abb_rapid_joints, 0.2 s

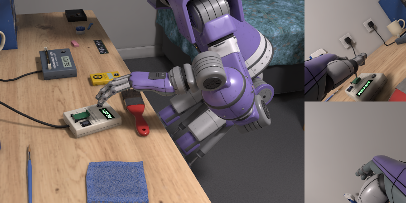R joints 128 18 -34 127 -125 88 -57, 427 82 418, 13 95 -27, 99 -10 13, 96, tips 15 -12 123, 21 106 124, 4 106 125, -13 107 122. L joints 17 31 60 133 87 -77 -25, 391 379 51, 48 -17 -86, -81 30 -51, 12, tips 68 -88 86, 29 -112 119, 6 -119 126, -19 -111 121. Torso joints 244. Camera 591 1146 533, -28 -82 -50, -95 31 3
T_ROB_R: MoveAbsJ [127.7,18.3,-33.9,127.1,-125.4,88.2,-57.5], vmax, fine, tool0;
T_ROB_R: g_MoveTo 96.0;
T_ROB_R: Set_thumb [14.9,-12.0,123.1];
T_ROB_R: Set_index [21.1,105.6,124.2];
T_ROB_R: Set_middle [3.9,106.3,125.3];
T_ROB_R: Set_ring [-12.6,106.7,121.6];
T_ROB_L: MoveAbsJ [17.5,30.8,60.4,132.8,86.5,-77.3,-25.2], vmax, fine, tool0;
T_ROB_L: g_MoveTo 12.3;
T_ROB_L: Set_thumb [68.1,-88.1,86.0];
T_ROB_L: Set_index [29.5,-112.0,119.3];
T_ROB_L: Set_middle [5.7,-118.8,125.7];
T_ROB_L: Set_ring [-18.5,-111.3,120.8];
Set_torso [244.3];

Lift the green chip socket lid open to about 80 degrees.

T_ROB_L: MoveAbsJ [16.7,28.9,55.6,132.9,82.2,-75.1,-26.6], vmax, fine, tool0;
T_ROB_L: g_MoveTo 11.9;
T_ROB_L: Set_thumb [67.9,-87.9,86.5];
T_ROB_L: Set_index [29.5,-111.8,118.8];
T_ROB_L: Set_middle [5.8,-118.9,126.0];
T_ROB_L: Set_ring [-18.2,-111.4,120.6];
